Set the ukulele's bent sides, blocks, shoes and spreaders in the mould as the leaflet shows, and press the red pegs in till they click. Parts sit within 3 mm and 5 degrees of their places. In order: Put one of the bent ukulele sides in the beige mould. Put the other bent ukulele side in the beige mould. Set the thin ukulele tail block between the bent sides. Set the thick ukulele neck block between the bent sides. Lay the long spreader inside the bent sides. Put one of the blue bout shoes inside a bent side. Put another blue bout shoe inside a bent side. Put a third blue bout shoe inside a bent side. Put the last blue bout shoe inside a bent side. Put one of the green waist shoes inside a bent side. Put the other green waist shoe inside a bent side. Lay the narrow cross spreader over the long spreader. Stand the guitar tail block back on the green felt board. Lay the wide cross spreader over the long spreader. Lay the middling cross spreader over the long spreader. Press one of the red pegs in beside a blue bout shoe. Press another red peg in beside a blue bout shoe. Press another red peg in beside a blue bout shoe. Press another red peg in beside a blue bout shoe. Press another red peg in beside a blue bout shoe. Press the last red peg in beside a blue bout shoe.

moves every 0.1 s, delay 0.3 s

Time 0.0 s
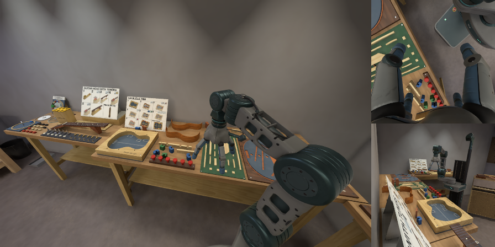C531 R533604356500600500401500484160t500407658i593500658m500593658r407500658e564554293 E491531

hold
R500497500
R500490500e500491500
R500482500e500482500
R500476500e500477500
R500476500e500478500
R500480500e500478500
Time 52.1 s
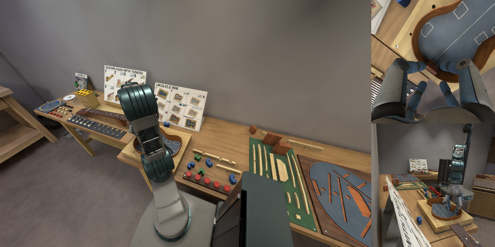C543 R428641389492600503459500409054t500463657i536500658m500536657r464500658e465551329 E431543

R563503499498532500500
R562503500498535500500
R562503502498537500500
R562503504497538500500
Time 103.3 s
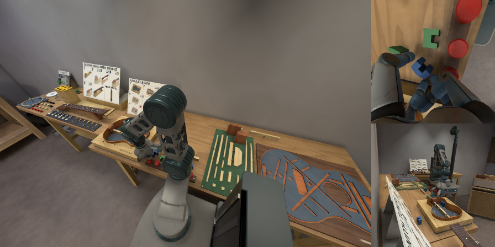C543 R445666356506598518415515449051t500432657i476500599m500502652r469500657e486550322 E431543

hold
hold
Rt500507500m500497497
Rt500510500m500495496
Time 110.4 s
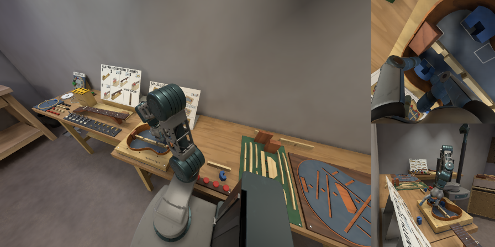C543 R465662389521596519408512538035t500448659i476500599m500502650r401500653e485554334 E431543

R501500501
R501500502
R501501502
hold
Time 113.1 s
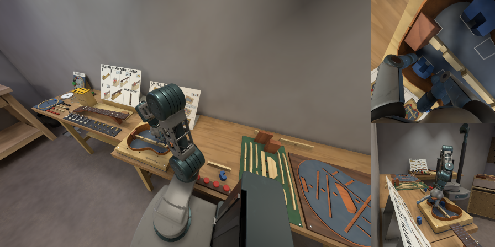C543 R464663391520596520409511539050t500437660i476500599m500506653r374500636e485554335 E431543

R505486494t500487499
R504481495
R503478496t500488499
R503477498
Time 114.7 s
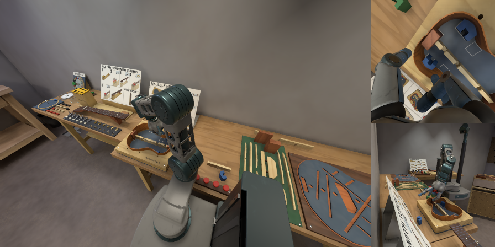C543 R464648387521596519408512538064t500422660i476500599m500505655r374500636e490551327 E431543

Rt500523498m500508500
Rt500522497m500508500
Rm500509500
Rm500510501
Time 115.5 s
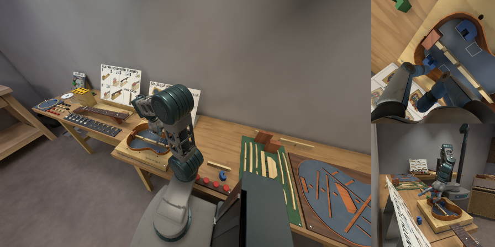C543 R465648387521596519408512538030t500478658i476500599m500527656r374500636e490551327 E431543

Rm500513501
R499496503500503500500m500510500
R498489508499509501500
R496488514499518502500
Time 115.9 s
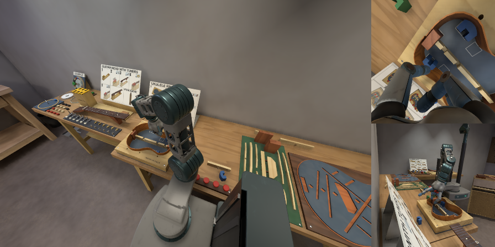C543 R465648387521596519408512538044t500478658i476500599m500541658r374500636e490551327 E431543

R494493520499529502500
R493498522498536503500e479511529
R493501522499539503500e482512530
R496501520500539503500
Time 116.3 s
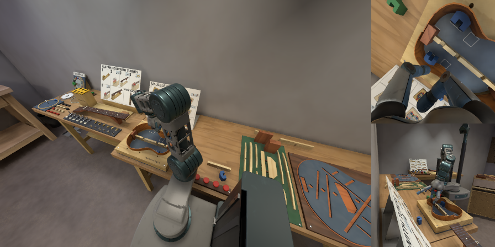C543 R463645391522596514417511555052t500478658i476500599m500549658r374500636e488552329 E431543

R494501519500539504500
R494502519500539504500
R496502518501539504500
R496502517502538504500
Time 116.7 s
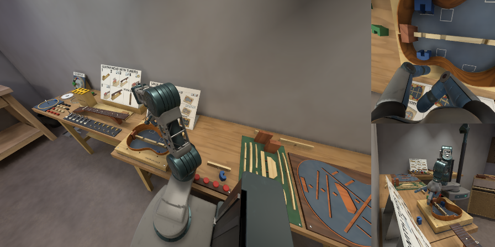C543 R461645399522598500459509591052t500478658i476500599m500549657r374500636e480556341 E431543

R496501516503538504500
R496501517503539503500
R496501517503539503500
R496502516503539503500e505505511
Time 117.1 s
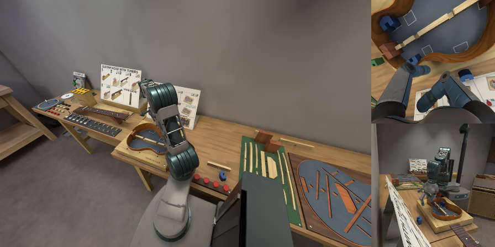C543 R459646407514599491514507599052t500478658i476500599m500549657r374500636e478560350 E431543

R496502516504539503500e505504509
R496502516504539502500e502504508
R495502517504539501500e499503507
R495502517504539501500e497503507
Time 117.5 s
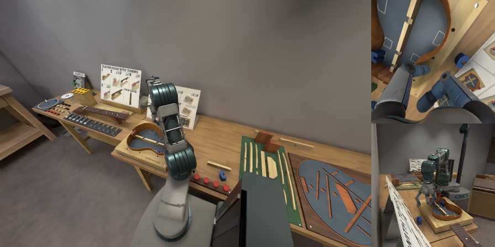C543 R457646414505599489565505576052t500478658i476500599m500549657r374500636e479562355 E431543

R495502518504539500500e495503507
R494503519504539499500e493505507
R493503520504539499500
R494506520504536499500
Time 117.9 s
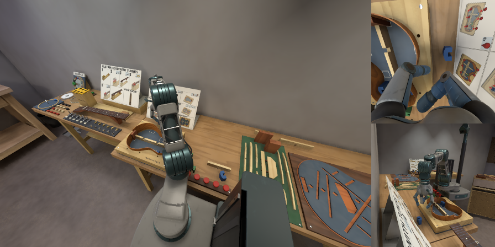C543 R455647421499600494596502529052t500478658i476500599m500549657r374500636e478564358 E431543

R495508519503530499500
R496508513502521499500
R498505506
hold
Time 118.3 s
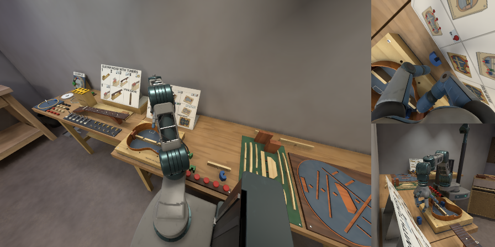C543 R452649429499600499597501475052t500478658i476500599m500549657r374500636e474567362 E431543

hold
hold
hold
hold
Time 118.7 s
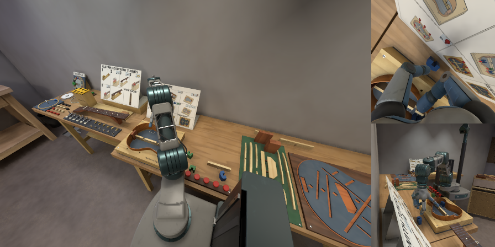C543 R451651432500600500593500463052t500478658i476500599m500549657r374500636e472569365 E431543

R500499500
hold
R499499500
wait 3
R496507505
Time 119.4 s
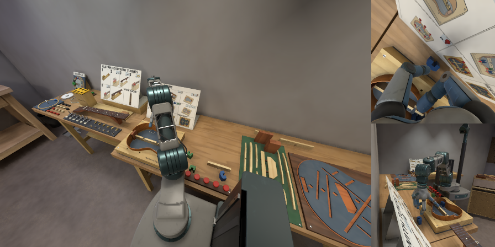C543 R451651432500600500593500463052t500478658i476500599m500549657r374500636e472569364 E431543

R492515510500499500500
R491522510500498499500
R494524507500498499500
R497522503500498500500
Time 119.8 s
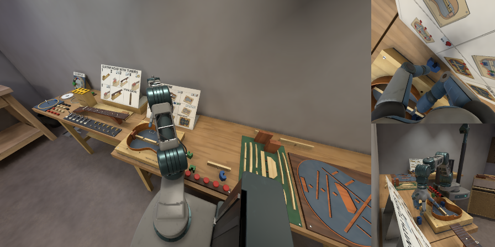C543 R450653433500600500593500463052t500478658i476500599m500549657r374500636e471569365 E431543

R499518502
R500510500
R500503500
hold
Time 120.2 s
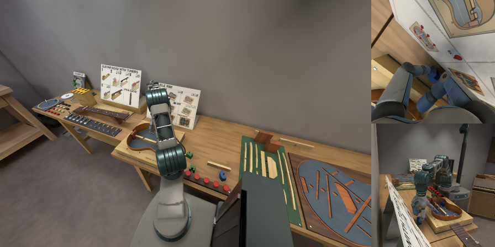C543 R448662436501600500594499466052t500478658i476500599m500549657r374500636e468575370 E431543

hold
Rt500508500m500492500
hold
hold
hold
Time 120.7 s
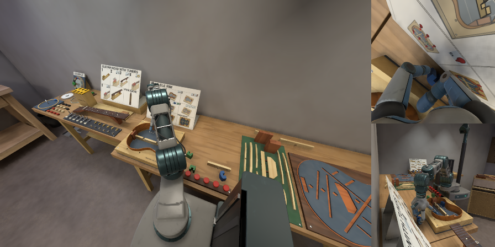C543 R448664436500600500594500466052t500478658i476500599m500549657r374500636e468576370 E431543

Rt500503499m500495500
Rt500505498m500493499
Rt500506498m500492499
Rt500507497m500491498
Rm500489498
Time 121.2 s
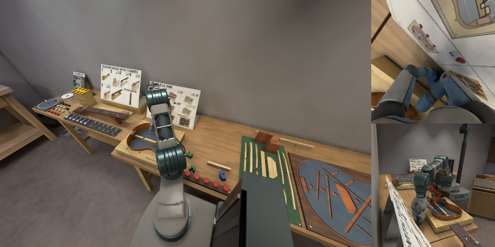C543 R448664436500600500594500466039t500485658i476500599m500543658r374500636e468576370 E431543

Rt500507496m500488497
hold
hold
R500488499
R500475499500499500500
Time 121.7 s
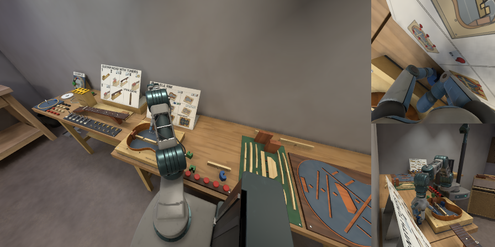C543 R448664436500600500594500466037t500486658i476500599m500543658r374500636e468576370 E431543

R499463498500496500500
R500460496499491500500
R500465492497479500500e507495495
R501474486495467501500
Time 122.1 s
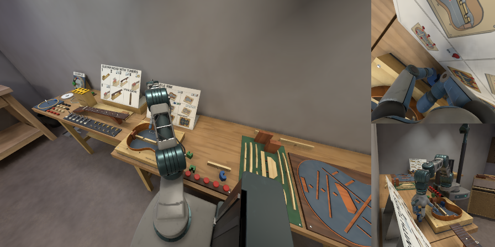C543 R448657436500600500594500467037t500486657i476500599m500543658r374500636e468574369 E431543

R502483482494461500500
R501488481494460499500
R500493480494460498500
R500496480494460498500
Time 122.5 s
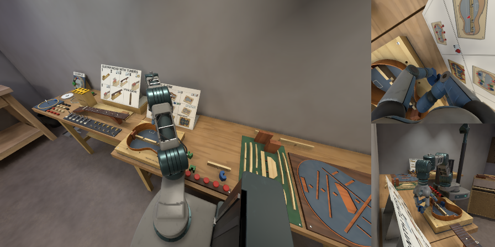C543 R448644431500600496600500502037t500486657i476500599m500543658r374500636e471571366 E431543

R500498479494461497500
R500499480495462496500
R499501479496461495500
R499502478497460494500
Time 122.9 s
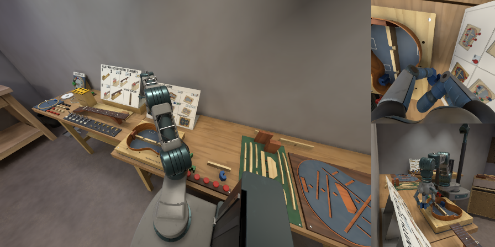C543 R448641423507599490582500557037t500486657i476500599m500543658r374500636e470569363 E431543

R499502478498460494500
R499502478498460493500
R498502479499461493500
R496501480500460493500
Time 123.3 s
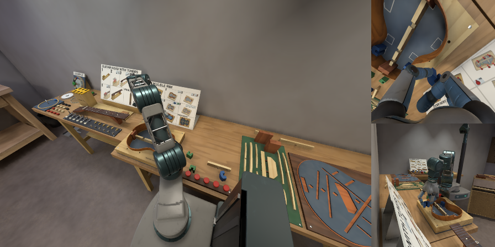C543 R449640415517598492539501592037t500486657i476500599m500543658r374500636e462566357 E431543

R493501481501460494500
R489501482501460494500
R484502488502461494500
R481504493502461495500e506495484
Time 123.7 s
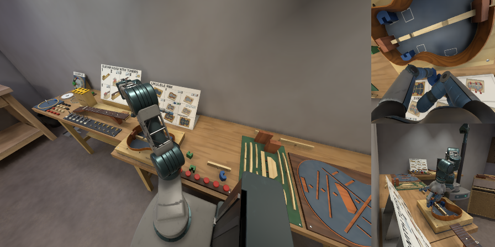C543 R448640407527596505481500598037t500486657i476500599m500543658r374500636e460559347 E431543

R483511497503461496500e511496488
R488519498504461496500
R492528499503467498500
R495534499502475499500
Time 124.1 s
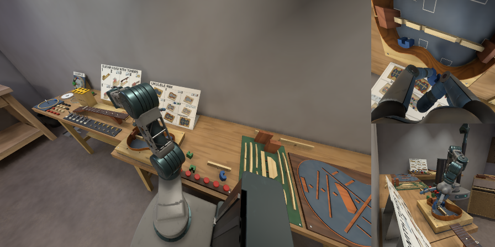C543 R441642403526594524431501572037t500486657i476500599m500543658r374500636e462555338 E431543

R499533499502486500500
R499526499
R500515499500500501500
hold
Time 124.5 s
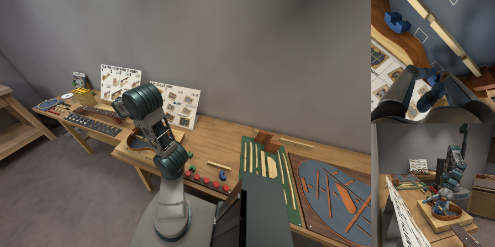C543 R438654403517591537407502536037t500486657i476500599m500543658r374500636e466554335 E431543

hold
hold
hold
hold
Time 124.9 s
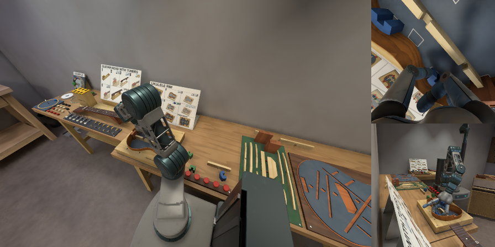C543 R437659403515591538406502534037t500486657i476500599m500543658r374500636e464556337 E431543

hold
R500500501
hold
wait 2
R502502504501500501500
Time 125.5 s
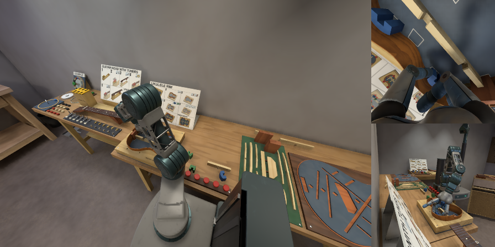C543 R438659403515591538406501534037t500486657i476500599m500543658r374500636e464556337 E431543

R503504507501500503500
R505505509
R504504508
R502502506
R501500505
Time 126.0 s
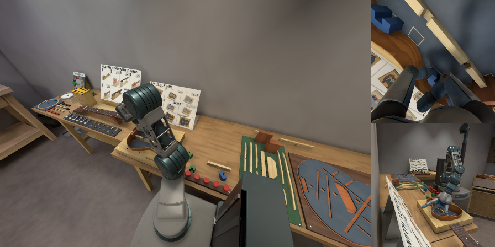C543 R438660405514591538406500535037t500486657i476500599m500543658r374500636e465556338 E431543

R502500504
R502500503
R501500502
R501501502
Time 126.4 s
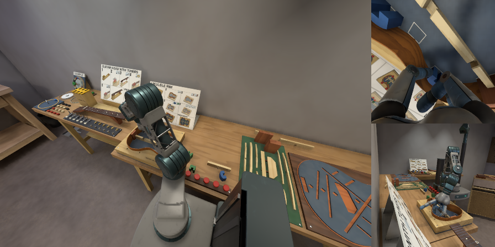C543 R439661407513591538406499534037t500487657i476500599m500543658r374500636e465556340 E431543

hold
R500501501
R500501500
hold
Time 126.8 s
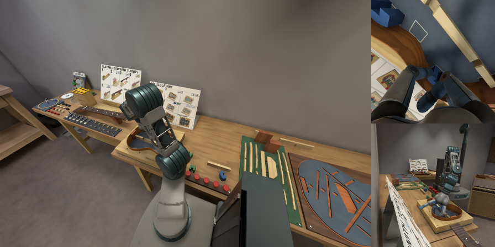C543 R440661408513591538406499534037t500487657i476500599m500543658r374500636e465557340 E431543

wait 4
R499501500
hold
hold
hold
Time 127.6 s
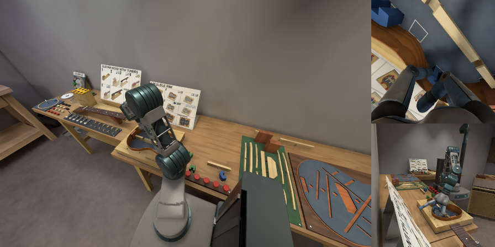C543 R440662408513591538406499534037t500487657i476500599m500543658r374500636e465557341 E431543

Rt500489500m500508500
Rt500489498m500511500
Rt500490497m500513500
Rt500490498m500504500
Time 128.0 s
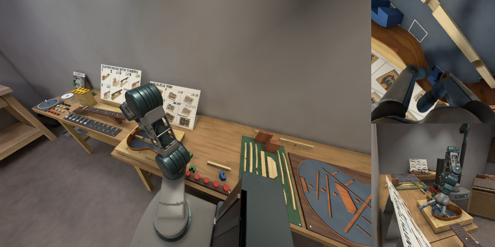C543 R440662408513591538406499535037t500486657i476500599m500542658r374500636e465557341 E431543

Rt500494502m500497500
Rt500498506m500491500
Rt500500505m500494500
R503500501m500497500
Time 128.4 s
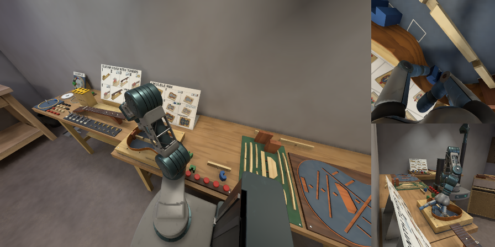C543 R439662408513591538406499534058t500476654i476500599m500552658r374500636e465557341 E431543

Rt500499501
Rt500498502m500501500
hold
Rt500498503
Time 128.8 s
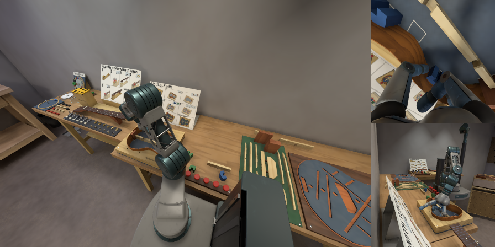C543 R439662408513591538406499535053t500474659i476500599m500546658r374500636e465557341 E431543

hold
hold
Rt500498502
hold
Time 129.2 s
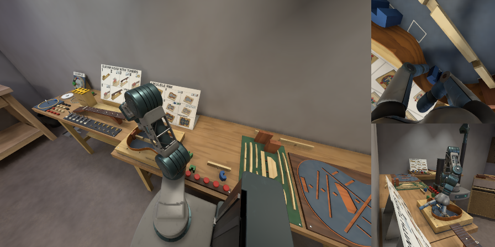C543 R439662408513591538406499535054t500474661i476500599m500547658r374500636e465557341 E431543

hold
Re494497498
Re490496497
R501500502e489496496
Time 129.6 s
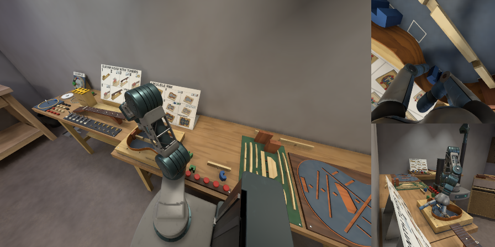C543 R439662408513591538406499535053t500474663i476500599m500547658r374500636e465557341 E431543

Rt500497500e490497496
Re490497496
Re490498495
Re489498495
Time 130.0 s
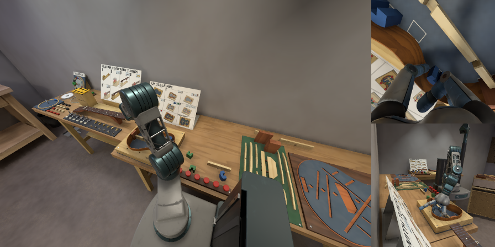C543 R439662408513592538406499534053t500474663i476500599m500547658r374500636e462555339 E431543

Re489499494
R502499501
R502497500
R502493499
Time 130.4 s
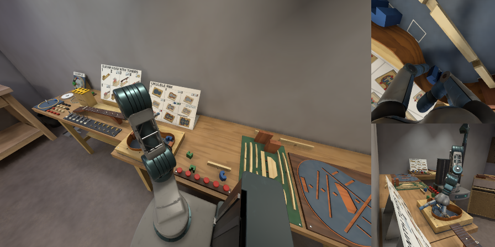C543 R439662408513592538406499535054t500474662i476500599m500547658r374500636e457555337 E431543

R501490498
R500487496
R498485495500500500500
R496482494
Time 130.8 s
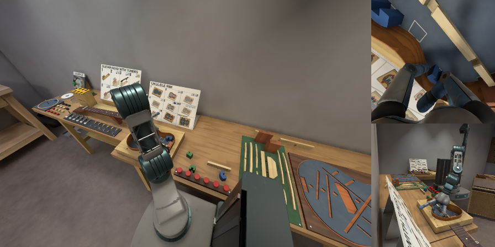C543 R439660408513591538406498535054t500474662i476500599m500547658r374500636e456554335 E431543

R496479493
R501477491500502500500
R511478488500508500500
R524482484499518500500
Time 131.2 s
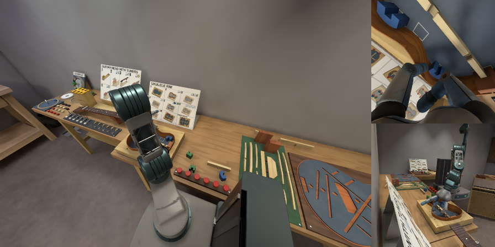C543 R438653406513591539406498535056t500472663i476500599m500547658r374500636e458552331 E431543

R538490477498530500500
R547497473498538501500
R549500472498542501500
R546501474498544501500
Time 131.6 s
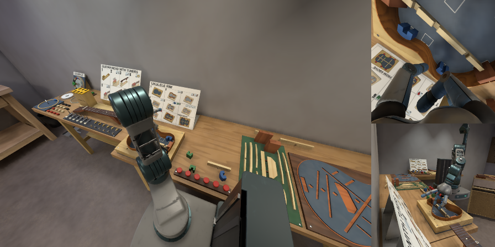C543 R445645400519592535414498551056t500472663i476500599m500547658r374500636e462551323 E431543

R543502476498544501500
R542502477499544502500
R541501478499544502500
R540501478499543502500
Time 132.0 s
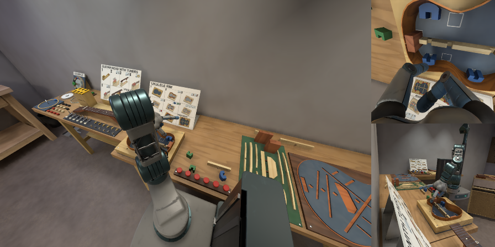C543 R465645388533593517458498591056t500472663i476500599m500547658r374500636e464550319 E431543

R539501479499543502500
R538501479500543502500
R537501478500543501500
R536501478501542501500
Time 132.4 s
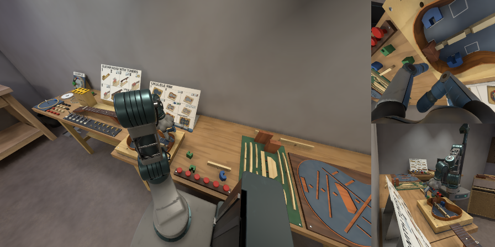C543 R482646378533594495520498598056t500472663i476500599m500547658r374500636e466550320 E431543

R536500478501542501500
R536500477501542502500
R536501477502542501500
R535501476502543501500
